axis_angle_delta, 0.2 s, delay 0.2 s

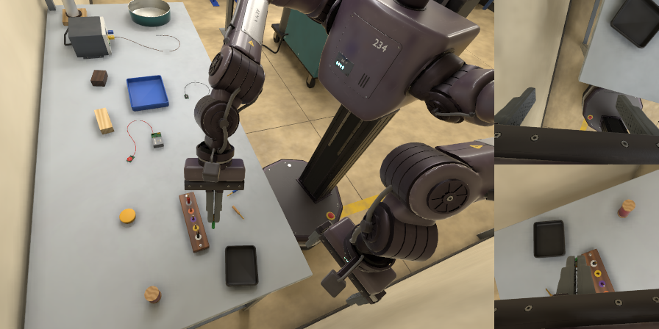R 637 149 137, 24 45 -86, 88 -47 0, 2. L 492 358 142, 0 0 -100, 0 -100 0, 110. Camera 750 334 637, -40 -43 -81, -84 53 13

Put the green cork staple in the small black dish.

right position: -2.5 7.6 -4.1; rotation: 0.90 -0.45 0.00 14.8; gripper: 0.0
left position: 0.0 0.1 -0.1
